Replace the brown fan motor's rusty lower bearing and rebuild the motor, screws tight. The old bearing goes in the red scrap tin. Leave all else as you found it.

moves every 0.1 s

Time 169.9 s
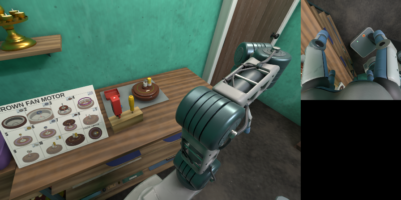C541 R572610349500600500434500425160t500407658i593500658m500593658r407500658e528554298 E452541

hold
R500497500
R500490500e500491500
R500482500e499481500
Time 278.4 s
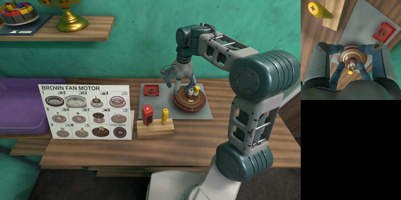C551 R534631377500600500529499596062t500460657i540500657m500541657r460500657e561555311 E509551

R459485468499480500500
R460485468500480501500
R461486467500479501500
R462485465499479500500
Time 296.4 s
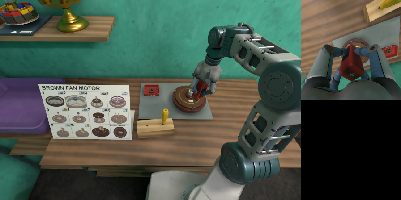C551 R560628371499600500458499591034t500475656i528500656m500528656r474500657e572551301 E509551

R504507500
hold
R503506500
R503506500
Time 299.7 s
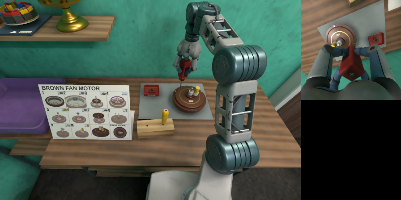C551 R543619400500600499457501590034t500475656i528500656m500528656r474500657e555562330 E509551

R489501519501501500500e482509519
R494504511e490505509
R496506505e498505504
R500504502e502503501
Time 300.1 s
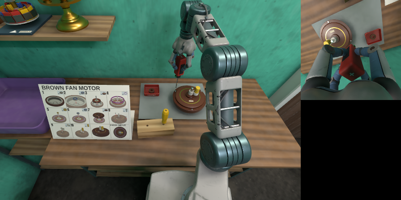C551 R539621406500600500458500591034t500475656i528500656m500528656r474500657e551565336 E509551

Re501502500
hold
hold
hold
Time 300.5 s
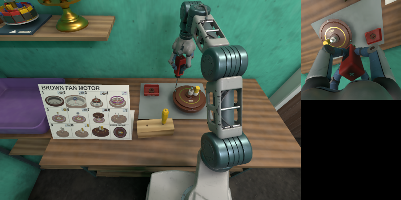C551 R539621406500600500458500591034t500475656i528500656m500528656r474500657e551565336 E509551

R501503499
R500507499e507503500
R500510499
R501511499
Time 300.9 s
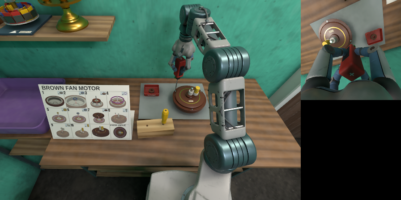C551 R539625406500600500458500591034t500475656i528500656m500528656r474500657e553566336 E509551

R500510499
R500509499
R501508499
R500509500
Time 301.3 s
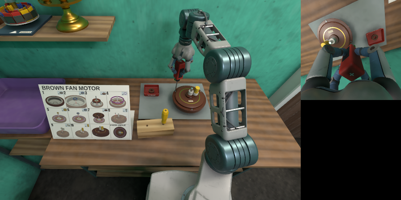C551 R539628406500600501458499591034t500475656i528500656m500528656r474500657e553566336 E509551

R500510501
hold
hold
hold
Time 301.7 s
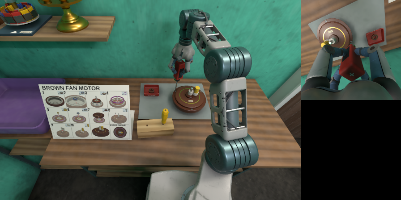C551 R539628406500600501458499591034t500475656i528500656m500528656r474500657e554566336 E509551

hold
hold
hold
hold
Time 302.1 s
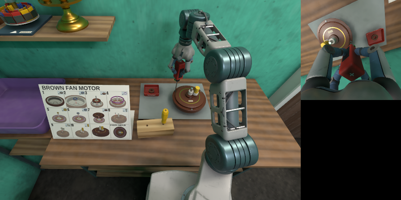C551 R539628406500600501458499591034t500475656i528500656m500528656r474500657e554566336 E509551

hold
hold
hold
hold
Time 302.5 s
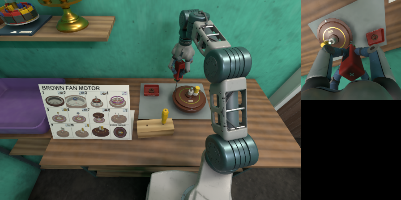C551 R539628406500600501458499591034t500475656i528500656m500528656r474500657e554566336 E509551

R500508500
R499508499
hold
R498507499
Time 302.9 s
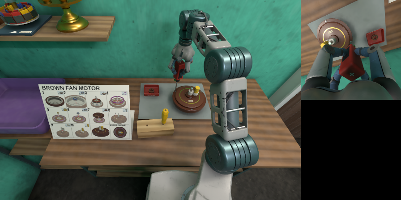C551 R539628406500600501458499591034t500475656i528500656m500528656r474500657e554566335 E509551

R498507498
hold
R499507498
hold
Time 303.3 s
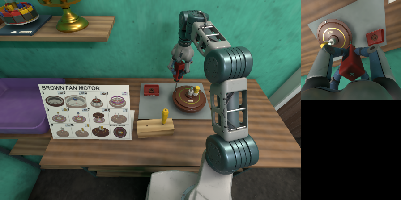C551 R539628405500600501458499591034t500475656i528500656m500528656r474500657e553565334 E509551

hold
hold
R500506500
hold
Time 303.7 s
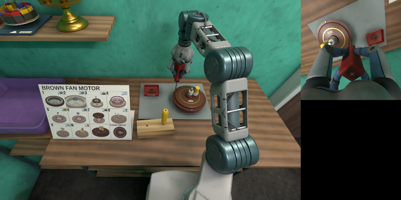C551 R538628405500600501458499591034t500475656i528500656m500528656r474500657e553565334 E509551

hold
hold
hold
hold
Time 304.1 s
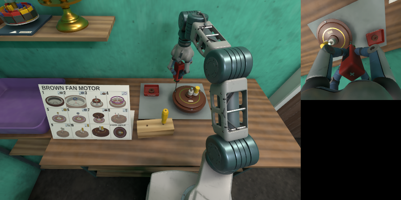C551 R538629405500600501458499591034t500475656i528500656m500528656r474500657e553565334 E509551

hold
hold
hold
hold
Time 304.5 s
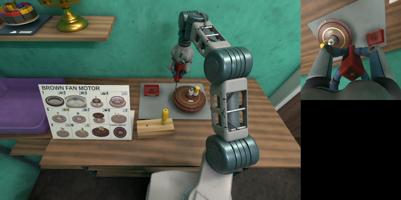C551 R538629405500600501457499590034t500475656i528500656m500528656r474500657e553565334 E509551

hold
hold
hold
hold
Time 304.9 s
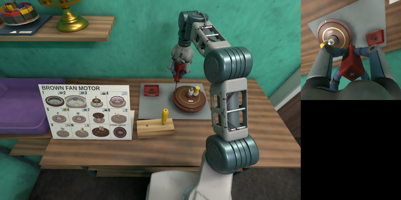C551 R538629405500600501457499590034t500475656i528500656m500528656r474500657e553565334 E509551

hold
R501502501499499500500
R502498503499497500500
R502490503499498501500
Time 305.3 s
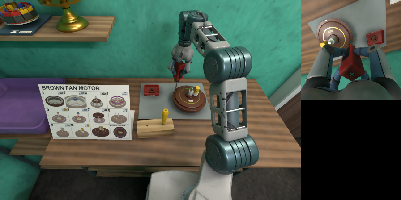C551 R539629405501600501455499589034t500475656i528500656m500528656r474500657e553566335 E509551

R500482500
R495480491500507500500
R488486482500516500500
R481491472500525500500
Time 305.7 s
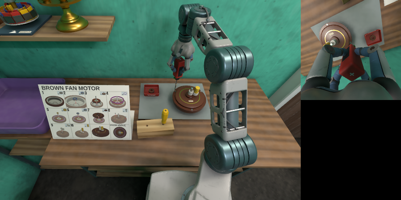C551 R537622402500600500464500593034t500475656i528500656m500528656r474500657e553563332 E509551

R477494465500531500500
R474495461500533500500
R474496460499534500500
R474496460499534501500
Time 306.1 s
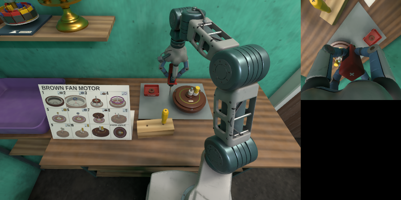C551 R526620386500600500511499599034t500475656i528500656m500528656r474500657e552556319 E509551

R474495461500534501500
R473495461500534500500
R473496461499534500500
R474496461499534500500e502495480
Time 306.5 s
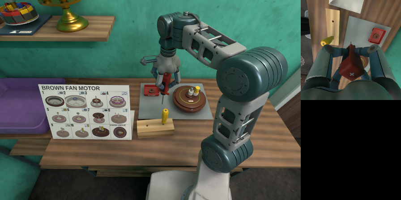C551 R515619370500600501558499582034t500475656i528500656m500528656r474500657e551551307 E509551

R475495461499534501500
R474495461500534501500
R474496462500534500500
R476497466499533500500
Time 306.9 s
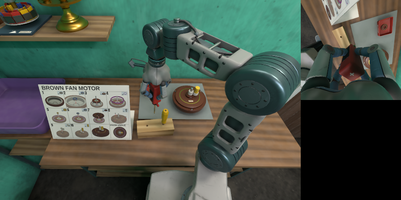C551 R504618353500600501590499544034t500475656i528500656m500528656r474500657e552549299 E509551

R481497471499531501500
R486499479499522500500
R490502485500512500500
R494506491500505500500
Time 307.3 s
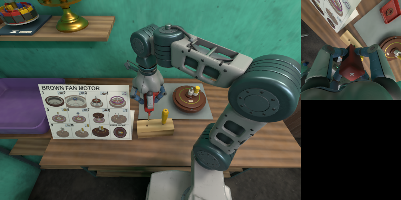C551 R497618343500600501599500512034t500475656i528500656m500528656r474500657e552549296 E509551

R497508495
R499505498
hold
hold
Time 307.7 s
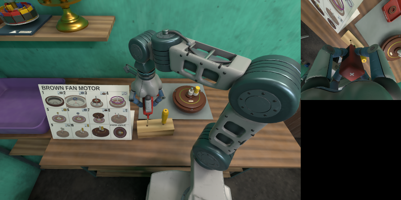C551 R496620342500600500599500510034t500475656i528500656m500528656r474500657e552549296 E509551

hold
hold
hold
hold
R499504499t500536476i450500459m500449459r549500459
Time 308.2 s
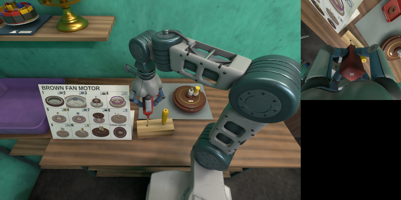C551 R496620342500600500599500510034t500475656i528500656m500528656r474500657e552549296 E509551

R497509499t500532481i455500467m500454467r544500467
R497513500t500527486i461500475m500460475r538500475
R499515500t500522490i468500482m500467482r531500482
R500515500t500516493i476500488m500475488r523500488
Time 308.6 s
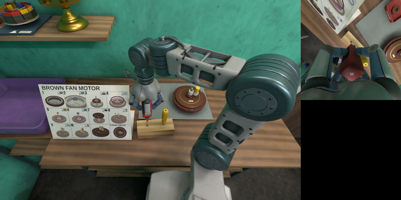C551 R495627342500600500599500511035t500474656i528500657m500528657r474500657e551549297 E509551

R500514500t500515494i479500490m500478490r520500490
R500514500t500513494i481500491m500480491r518500491
R500516500t500513495i482500492m500481492r517500492
R500520500t500512496i483500493m500482493r516500493
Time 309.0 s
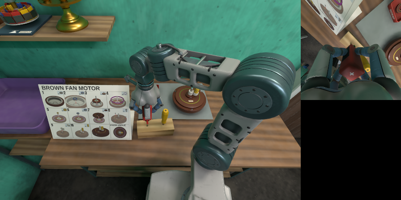C551 R495634342500600500599500511036t500474657i529500657m500529657r473500657e549549298 E509551

R500523500i484500493m500483493r515500493
R500520500t500511495r514500493
R501513500t500511495m500484493
R501506499i485500494r514500494
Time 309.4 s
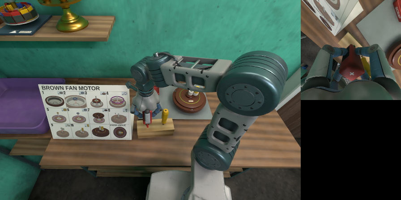C551 R495641342500600500599500511036t500474657i529500657m500529657r473500657e547549300 E509551

Rt500511496r513500494
Rm500484494
R500500500
R500501500t500508497i489500496m500488496r510500496
Rt500503499i496500499m500496499r503500499
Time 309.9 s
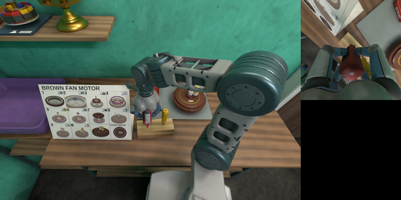C551 R495642342500600500599500511037t500473657i529500657m500529657r473500657e547549300 E509551

Rt500499500i501500500m500501500r499500500
Rt500497500i503500500m500503500r497500500
Rt500495500i505500500m500505500r495500500
Rt500487500i512500500m500512500r487500500
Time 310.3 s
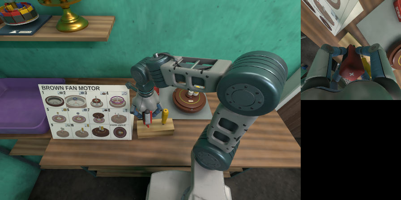C551 R495642342500600500599500511045t500469657i533500657m500533657r469500657e547549300 E509551

Ri509500500m500509500r489500500
Rt500492500m500506500
Rr497500500
hold
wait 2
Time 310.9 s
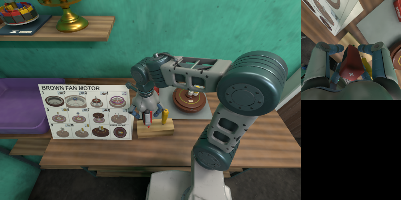C551 R495642342500600500599500511062t500459657i541500657m500541657r459500657e547549300 E509551

R500494500t500488500i513500500m500513500r487500500
R500486500t500481500i519500500m500519500r481500500
R500474500
R500463500t500491500
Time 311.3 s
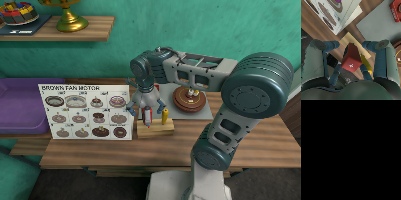C551 R495634342500600500599500511096t500442657i557500657m500557658r443500657e549549298 E509551

R500455500
R499452499
R495456496
R491464493
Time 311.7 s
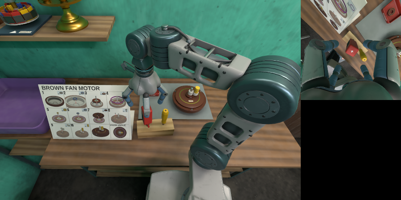C551 R494615341500600501599500511099t500441657i559500657m500559657r441500657e551549295 E509551

R491475493
R493485494
R496494497
R498498499
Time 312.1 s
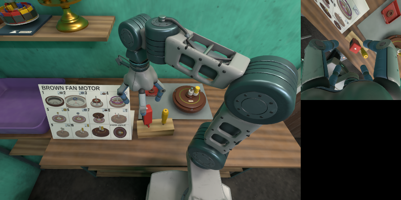C551 R492609339500600500599500511099t500441657i559500657m500559657r441500657e549549295 E509551

hold
hold
hold
hold
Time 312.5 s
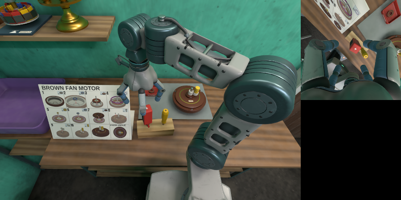C551 R491609339500600500599500511099t500441657i559500657m500559657r441500657e549549295 E509551

hold
hold
hold
hold
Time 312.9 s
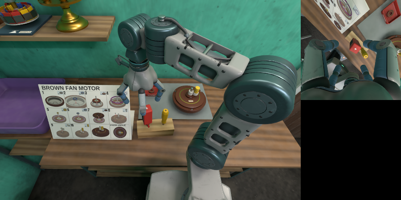C551 R491609339500600500599500511099t500441657i559500657m500559657r441500657e549549295 E509551

done
